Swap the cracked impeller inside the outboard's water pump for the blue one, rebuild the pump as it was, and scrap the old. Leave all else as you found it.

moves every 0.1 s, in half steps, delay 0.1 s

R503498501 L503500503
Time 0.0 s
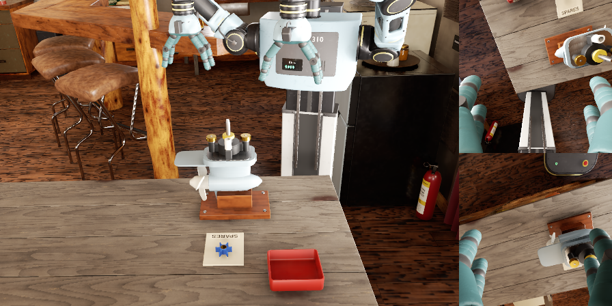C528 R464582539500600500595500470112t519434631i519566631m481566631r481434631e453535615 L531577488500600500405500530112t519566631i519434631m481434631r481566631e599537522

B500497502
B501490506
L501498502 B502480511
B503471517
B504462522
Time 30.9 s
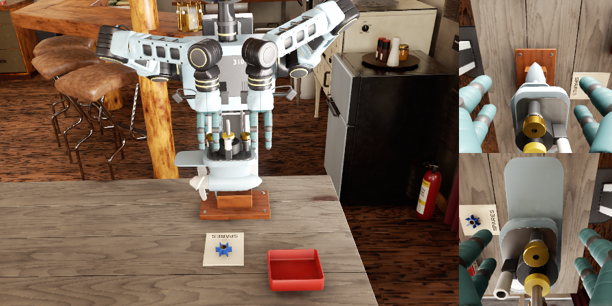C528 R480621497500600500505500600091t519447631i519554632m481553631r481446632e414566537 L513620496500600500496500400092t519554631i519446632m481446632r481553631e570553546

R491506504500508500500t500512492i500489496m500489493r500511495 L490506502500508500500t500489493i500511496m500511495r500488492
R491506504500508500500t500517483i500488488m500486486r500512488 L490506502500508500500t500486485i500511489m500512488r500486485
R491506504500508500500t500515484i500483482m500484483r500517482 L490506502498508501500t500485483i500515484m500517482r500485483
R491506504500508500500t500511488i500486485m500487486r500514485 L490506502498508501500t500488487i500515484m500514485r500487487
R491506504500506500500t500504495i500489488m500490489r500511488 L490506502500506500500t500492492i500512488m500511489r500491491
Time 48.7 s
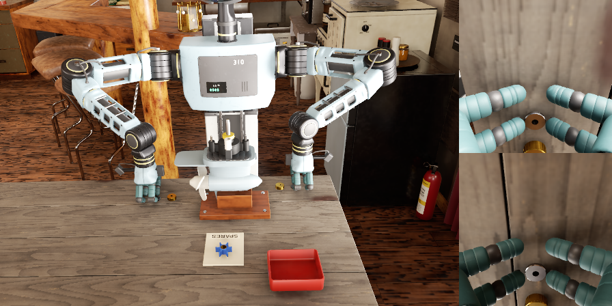C528 R429681511500600500502500600022t519480609i519518609m481519609r481481609e377594556 L546681520500600500498500400021t518519610i519482609m481481609r481519609e607595554

hold
R499498503 L501498502
R499488503 L501488502
R501474502 L501474502
R501458502 L501458502
R501448502 L501448502
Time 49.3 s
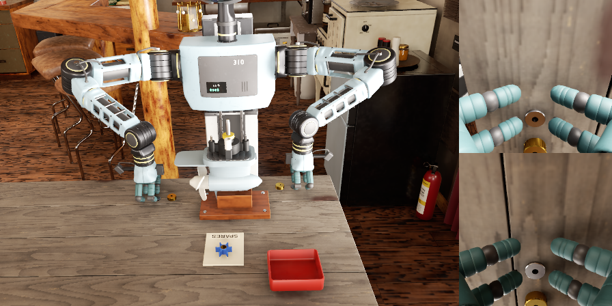C528 R429679511500600500502500600026t519479609i519521610m481521609r481479609e376594557 L546679520500600500498500400026t518521609i519479609m481479609r481521609e608595555

R501450502 L499450503
R501458502e500482504 L501460502
R501474502 L500476500
L500488500
L499496503
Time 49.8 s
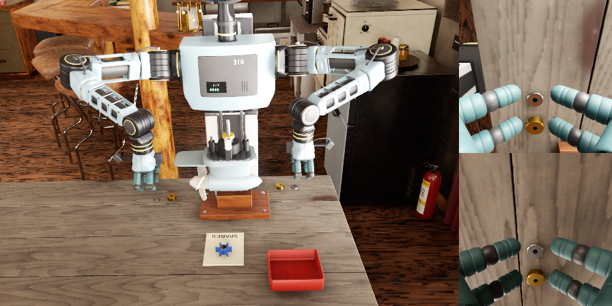C528 R429670511500600500502500600026t519479609i519521610m481521609r481479609e375591559 L546670520500600500498500400026t518521609i519479609m481479609r481521609e609592557

hold
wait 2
Lt500502503i500498503m500498503r500502503
Lt500511513i500489513m500488513r500511513
Lt500526520i500472521m500472521r500528521
Lt500538517i500462518m500462518r500538518
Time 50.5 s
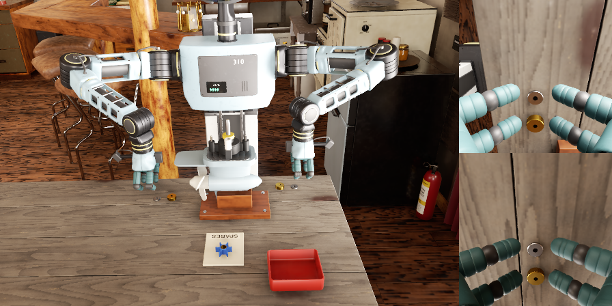C528 R429669511500600500502500600026t519479609i519521610m481521609r481479609e375590559 L546670520500600500498500400032t519524614i519476613m481476613r481524613e609592557

Lt500532509i500467510m500467510r500533510
Lt500519502i500478502m500479502r500522502
Lm500490500r500510500
Lt500502500
Lt500501500i500499500
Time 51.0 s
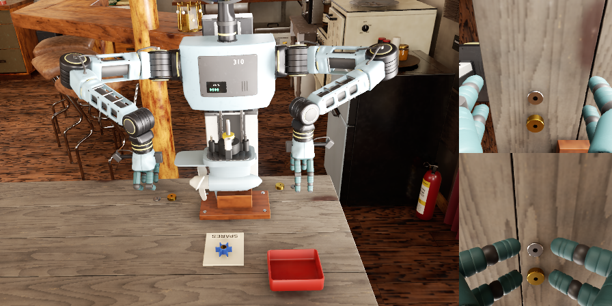C528 R429669511500600500502500600026t519479609i519521610m481521609r481479609e375590559 L546670520500600500498500400112t519565631i519436631m481436631r481564631e609592557

Rt500498502i500501502m500502502r500498502
Rt500489513i500511513m500511513r500489513
Rt500474520i500527521m500528521r500472521
Rt500462518i500538519m500538519r500462519
Rt500467509i500533510m500533511r500467511
Ri500522502m500522503r500479503
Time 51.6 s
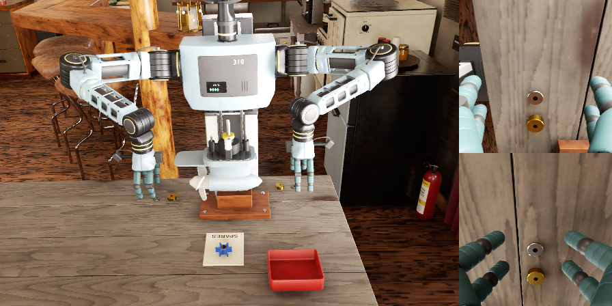C528 R429669511500600500502500600061t519461627i519538626m481538625r481462625e375590559 L546670520500600500498500400112t519566631i519434631m481434631r481566631e609592557

Ri500510499m500510499
Rm500504499r500496499
hold
R499488503t500512500i500488500m500489500r500511500 L501494502t500488500i500512500m500512500r500488500
R499468503i500488500m500488500r500512500 L501484502
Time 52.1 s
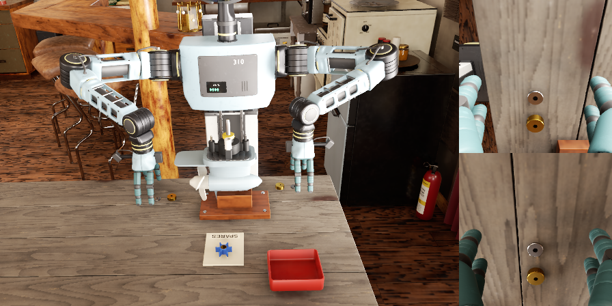C528 R429669511500600500502500600112t519435632i519565631m481566631r481434631e375590559 L546670520500600500498500400112t519566631i519434631m481434631r481566631e609592557

R501436502t500510499i500489499m500489499r500511499 L501474502t500489499i500511499m500510499r500489499
R501406502t500509499i500490499m500490499r500510499 L501468502t500490499i500510499m500510499r500490499
R501382502t500511500i500489500m500489500r500511500 L500462500t500489500i500511500m500511500r500489500
R501368502t500511500i500488500m500488500r500512500 L500452500t500488500i500512500m500512500r500488500
R501362502t500511500i500488500m500488500r500512500e505458511 L498444501t500488500i500512500m500512500r500488500
